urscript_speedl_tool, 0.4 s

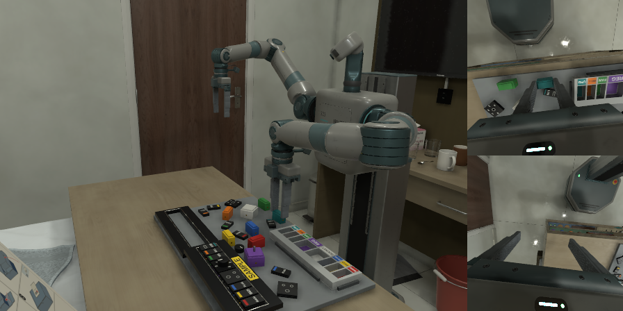R -57 290 1709, 0 100 0, 40 0 -92, 128. L 149 495 1058, 0 100 0, 48 1 -88, 44. Base. Camera 545, 0 28 96, 100 -1 0

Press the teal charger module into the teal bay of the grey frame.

speedl(in_tool([0.000, 0.000, 0.000, 0.00, 0.00, 0.00]), a=5) # right
rq_move(0) # right
speedl(in_tool([-0.015, 0.031, -0.097, -0.01, 0.00, -0.53]), a=5) # left
rq_move(193) # left
set_base([0.000, 0.000, 0.000])
